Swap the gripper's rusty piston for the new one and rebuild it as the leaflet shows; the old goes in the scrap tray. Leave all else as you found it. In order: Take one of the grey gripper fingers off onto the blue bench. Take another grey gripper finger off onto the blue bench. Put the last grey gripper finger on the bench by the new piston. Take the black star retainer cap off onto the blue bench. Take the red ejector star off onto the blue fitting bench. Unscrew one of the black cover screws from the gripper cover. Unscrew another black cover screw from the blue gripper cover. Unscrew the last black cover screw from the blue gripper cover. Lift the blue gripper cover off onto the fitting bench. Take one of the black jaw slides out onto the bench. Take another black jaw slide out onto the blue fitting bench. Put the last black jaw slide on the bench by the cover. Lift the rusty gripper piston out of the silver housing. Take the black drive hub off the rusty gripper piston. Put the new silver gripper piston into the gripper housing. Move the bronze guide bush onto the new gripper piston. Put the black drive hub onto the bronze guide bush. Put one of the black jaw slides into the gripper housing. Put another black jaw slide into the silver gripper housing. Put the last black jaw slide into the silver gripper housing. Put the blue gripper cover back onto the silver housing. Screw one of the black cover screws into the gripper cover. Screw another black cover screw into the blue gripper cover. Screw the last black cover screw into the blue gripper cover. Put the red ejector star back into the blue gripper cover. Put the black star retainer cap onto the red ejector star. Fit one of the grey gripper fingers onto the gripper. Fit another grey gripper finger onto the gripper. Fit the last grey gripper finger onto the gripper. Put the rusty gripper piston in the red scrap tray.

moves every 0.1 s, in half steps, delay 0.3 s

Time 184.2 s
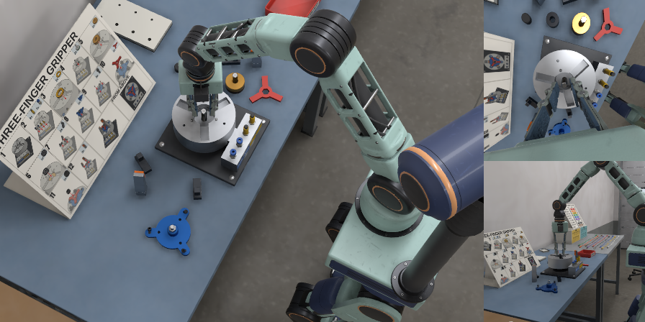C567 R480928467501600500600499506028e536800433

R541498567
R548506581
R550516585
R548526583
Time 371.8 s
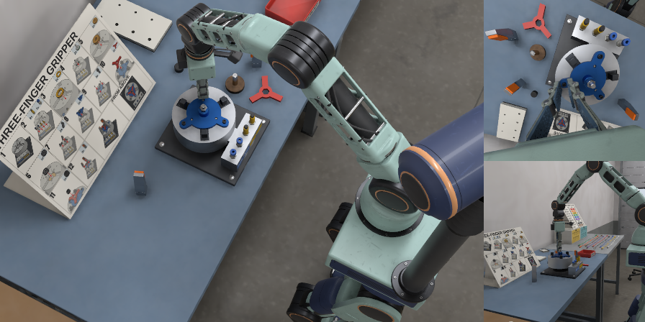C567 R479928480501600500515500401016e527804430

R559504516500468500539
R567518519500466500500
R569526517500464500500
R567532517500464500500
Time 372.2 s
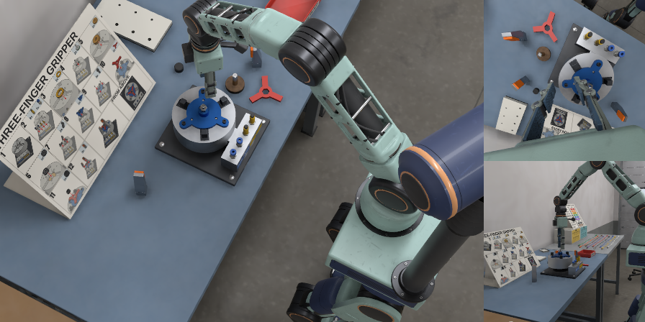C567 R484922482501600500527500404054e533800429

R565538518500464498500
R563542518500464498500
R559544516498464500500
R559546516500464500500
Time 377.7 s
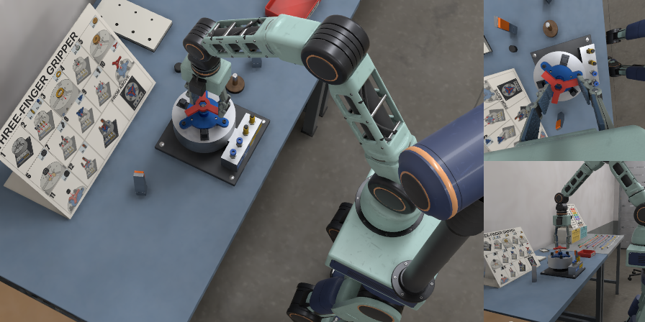C567 R483919465501600500589500455062e541794426

R500508500
R500510500
R500510500
R500510500
R500510500
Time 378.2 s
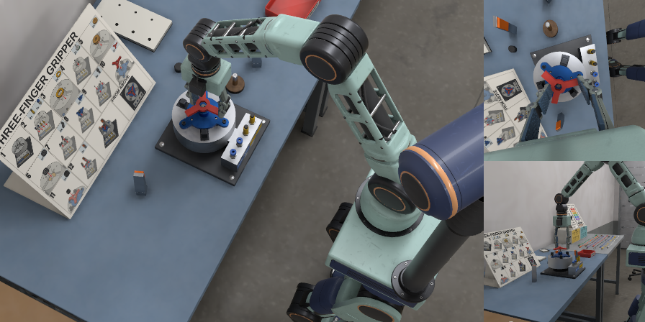C567 R483920465501600500589500455062e540794427

R500510500
R500510500
R500510500
R500510500
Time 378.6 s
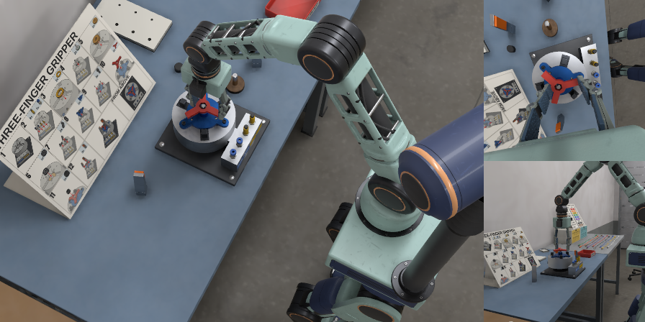C567 R483922465501600500589500455062e539795427

R500510500
hold
hold
R500502500498500498500
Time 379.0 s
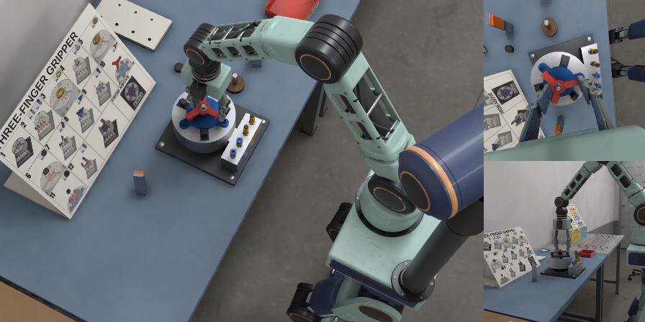C567 R483924465501600500589500455062e538796428

R500502500498500498517
hold
hold
hold
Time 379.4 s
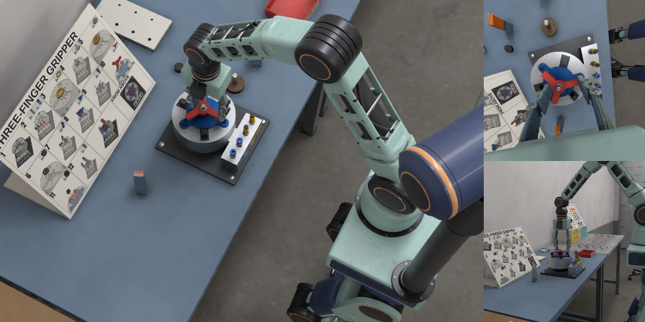C567 R483924465501600500589499455062e538796428

R500496500
R500482500
R500466502
R498456506
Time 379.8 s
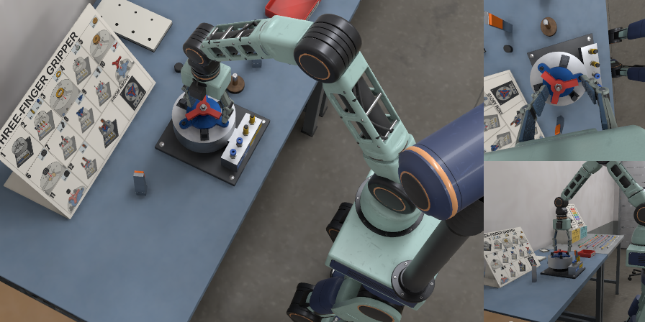C567 R483924465501600499589499455079e538796428

R493460517500498500500
R482474537500496500500
R474490560500496500461
R467510576500496500500
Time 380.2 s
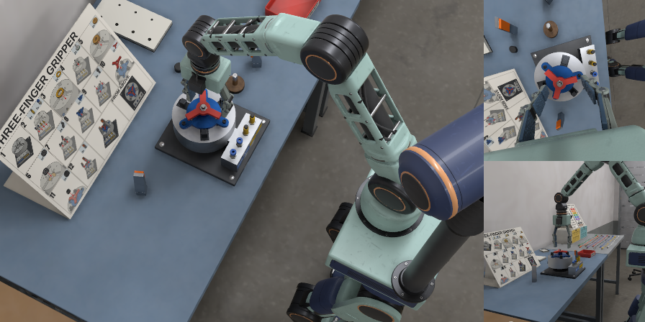C567 R483917466501600500589499455079e540794427

R462526585500496500500e466554560
R462536587500494500500
R464542585
R463550581502494502500
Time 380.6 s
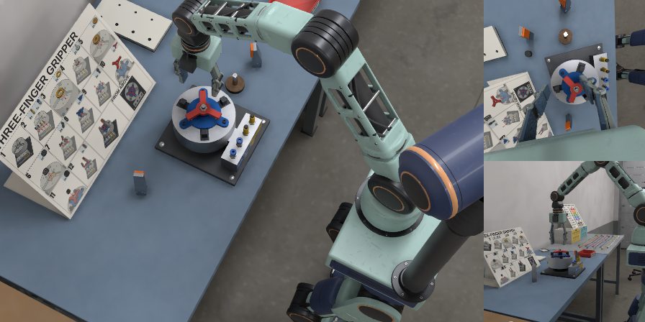C567 R477916479501600500591499458067e537799432

R465556577502494502500
R467562570502494502500
R470568564502494502500
R476576554
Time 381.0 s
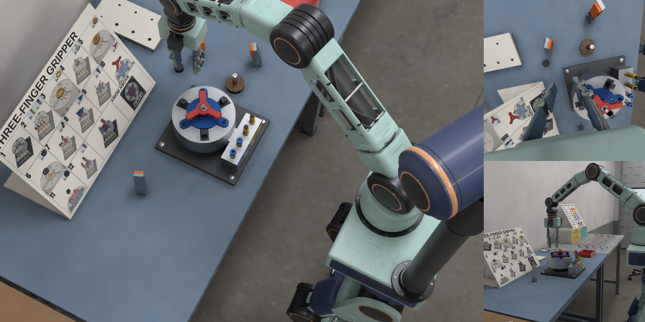C567 R469926497502600499592498462040e529814445

R483578539502496502500
R489562519502496502500
R496544506
R498522500502498502500
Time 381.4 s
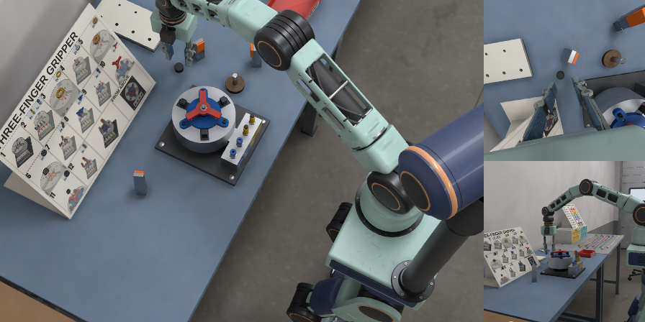C567 R463941510502600499594498465040e522833455

hold
hold
hold
R498512500
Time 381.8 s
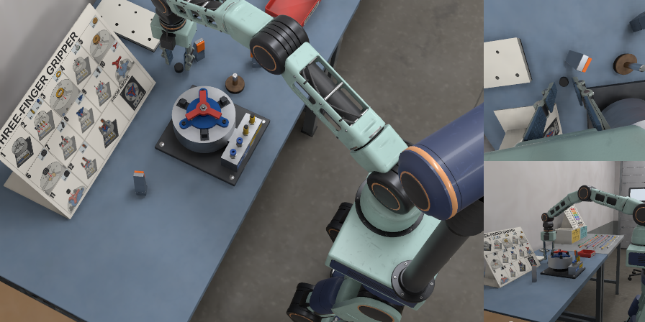C567 R463949511501600500594498467040e520841457

R498526500
R498532500
R500528500
R500516500
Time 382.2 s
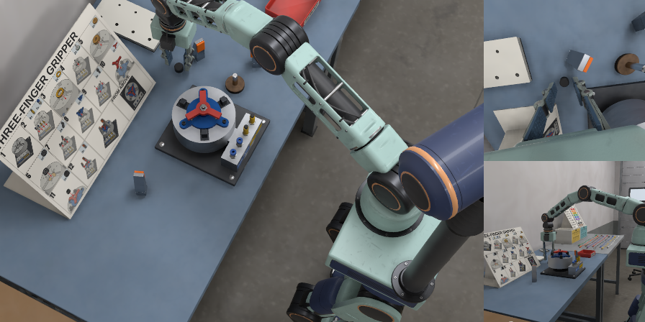C567 R462951511501600500594499467040e520842457

hold
hold
R500500500500500500460
hold
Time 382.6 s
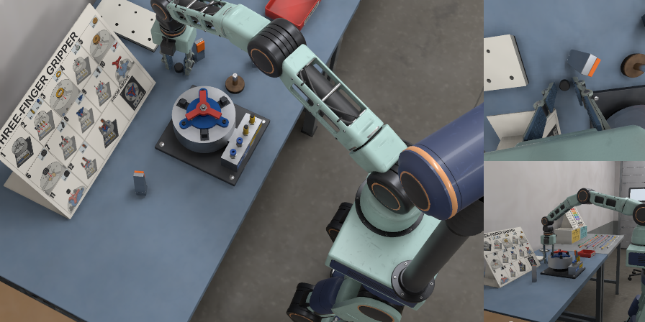C567 R462956511501600500594499467040e519845458

hold
hold
hold
hold
hold
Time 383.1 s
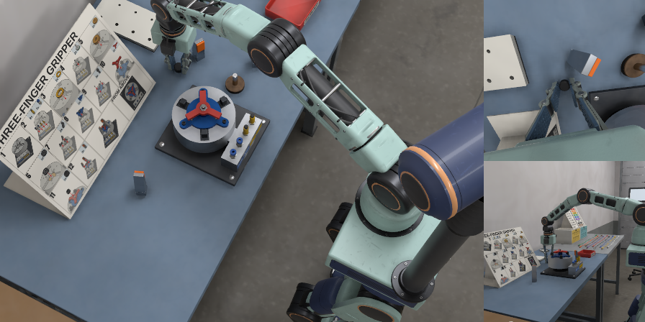C567 R462956511501600500594499467023e519845458

hold
R500480500
R502458498500498500500
R507432485500496500500
R512418471500496500500
R517412453500496500500
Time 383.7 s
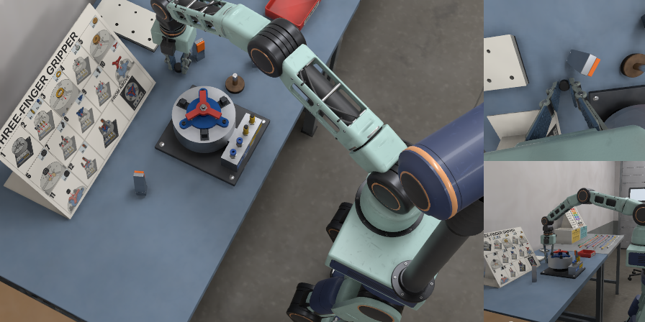C567 R462954511501600500594499467023e519844458

R522416440498494498500
R527422430498494498500
R531430424498494498500e539416455
R532436418498494498500
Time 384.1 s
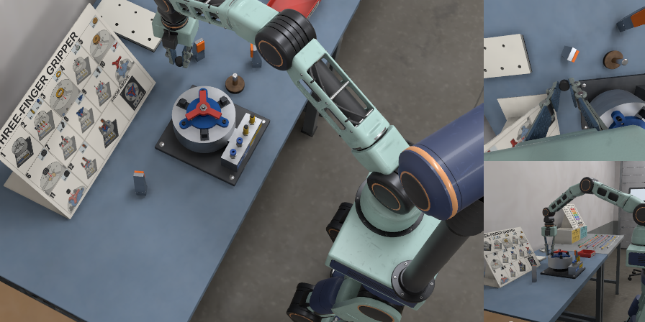C567 R465938506500600501595500470023e523828453

R532442416498494498500
R532450412498494498500
R534460411498494498500
R531480422498496498500
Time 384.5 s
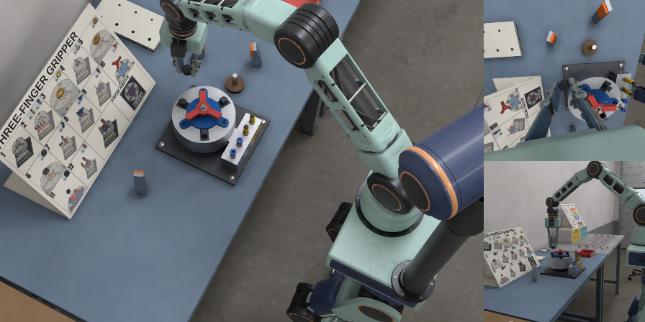C567 R471922490500600501597500474023e531809442

R524500438498498498500
R514520463498498498500
R505528484
R502522496
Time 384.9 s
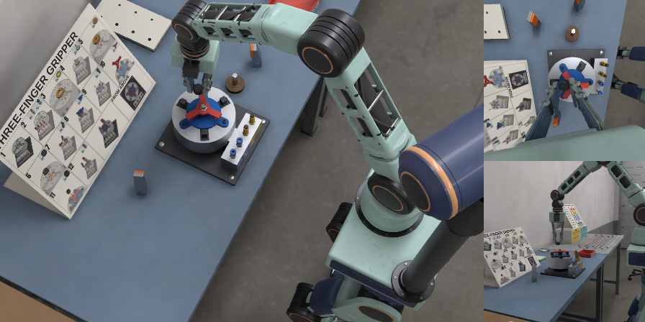C567 R478914472500600501598500478023e540796430

hold
hold
hold
hold
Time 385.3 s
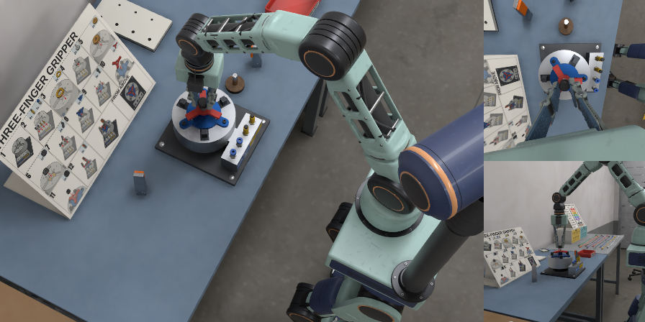C567 R480918467501600500598499479023e540796429

R500502500
R502504500
R502506500
R500508500
R500510500
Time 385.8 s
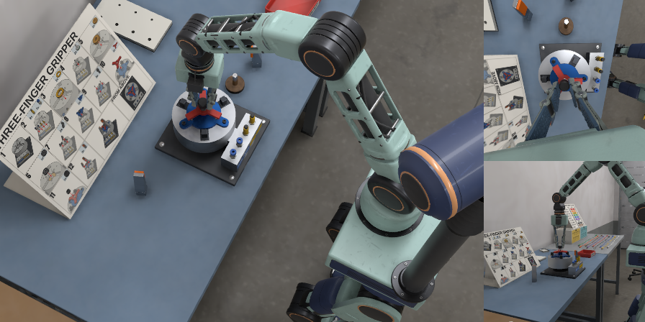C567 R480918467501600500598499479023e540796429

R500512500
R500510500
R498510500
R500510500
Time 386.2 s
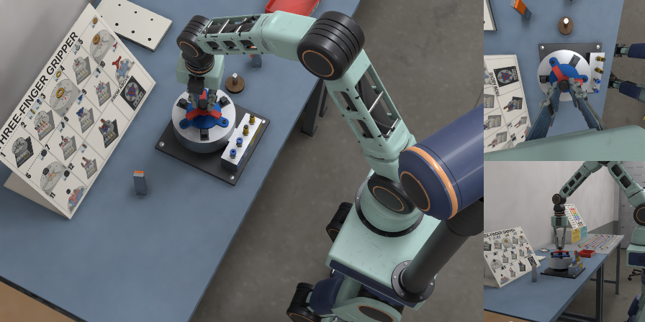C567 R480920467501600500598499479023e539796430

R500512500
hold
hold
hold
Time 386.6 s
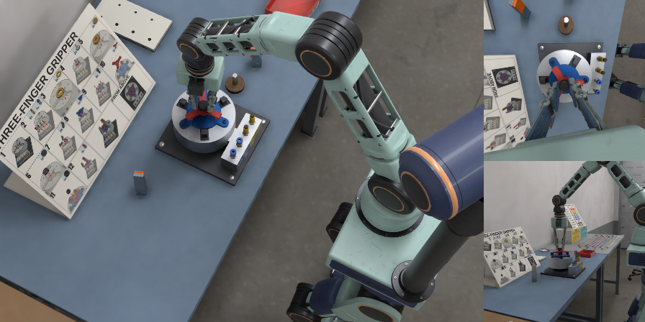C567 R480922467501600500598499479023e538797430

R500506502
R500502502500500500517
hold
R500500500
hold
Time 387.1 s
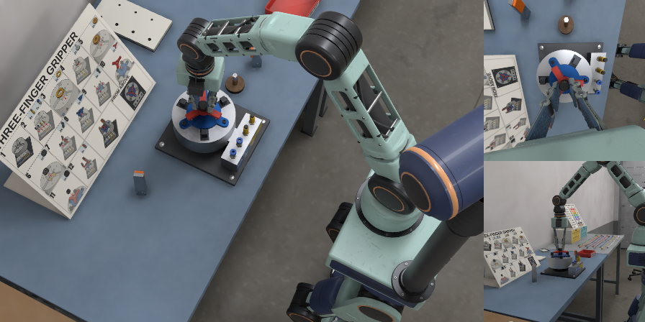C567 R480922467501600500598499479023e538797430

R500496500
R500482500
R500468498
R493460492500498500500
